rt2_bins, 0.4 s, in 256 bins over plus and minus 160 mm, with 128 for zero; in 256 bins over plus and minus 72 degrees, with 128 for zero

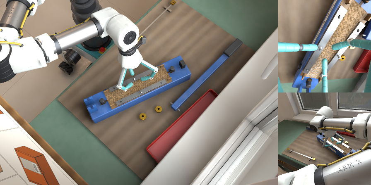R 510 -259 68, 17 -9 -98, 85 -48 19, 40, tips 0 -26 167, 23 13 167, -23 13 168. Base. Camera 818 -594 1136, -24 27 -93, 82 57 -5

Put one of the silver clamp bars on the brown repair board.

0 128 128 123 128 128 128 199 128 129 128 127 128 128 129 127 128 128 128 128
